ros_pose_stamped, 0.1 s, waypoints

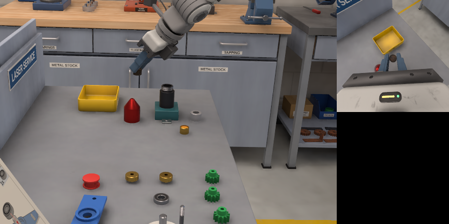R 682 -373 124, 37 -53 -76, -81 -59 1, 21. Camera 1102 703 453, -40 -84 -37, -91 42 4
pose: {position: {x: 0.6823, y: -0.3732, z: 0.1236}, orientation: {x: 0.837, y: -0.425, z: 0.305, w: 0.160}}
gripper: {position: 0.0209}

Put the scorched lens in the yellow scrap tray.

pose: {position: {x: 0.7177, y: -0.4142, z: 0.1236}, orientation: {x: 0.848, y: -0.408, z: 0.302, w: 0.152}}
gripper: {position: 0.0165}
